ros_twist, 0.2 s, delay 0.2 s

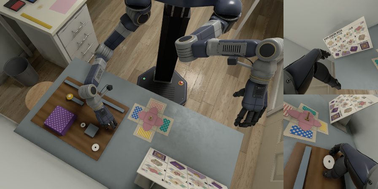R 561 -304 22, 0 0 -100, 69 73 -1, 64, tips 15 8 125, 23 86 126, 6 87 125, -10 40 66, -22 39 60. L 556 233 381, 0 0 -100, -100 0 0, 96, tips 15 12 123, 21 -106 124, 4 -106 125, -13 -107 122, -28 -104 102. Base. Camera 854 -92 1020, -43 -5 -90, -14 99 1

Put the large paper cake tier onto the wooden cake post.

right_twist: {linear: {x: 0.000, y: 0.000, z: 0.000}, angular: {x: 0.00, y: 0.00, z: 0.00}}
right_gripper: {position: 0.042}
right_thumb: {thumb_x: 0.000, thumb_y: 0.041, thumb_z: 0.000}
right_index: {index_x: 0.000, index_y: -0.037, index_z: 0.000}
right_middle: {middle_x: 0.000, middle_y: -0.040, middle_z: 0.000}
right_ring: {ring_x: 0.000, ring_y: 0.000, ring_z: 0.000}
right_little: {little_x: 0.000, little_y: 0.000, little_z: 0.000}
left_twist: {linear: {x: 0.000, y: 0.000, z: 0.000}, angular: {x: 0.00, y: 0.00, z: 0.00}}
left_gripper: {position: 0.096}
left_thumb: {thumb_x: 0.000, thumb_y: 0.000, thumb_z: 0.000}
left_index: {index_x: 0.000, index_y: 0.000, index_z: 0.000}
left_middle: {middle_x: 0.000, middle_y: 0.000, middle_z: 0.000}
left_ring: {ring_x: 0.000, ring_y: 0.000, ring_z: 0.000}
left_little: {little_x: 0.000, little_y: 0.000, little_z: 0.000}
cmd_vel: {linear: {x: 0.000, y: 0.000}, angular: {z: 0.00}}
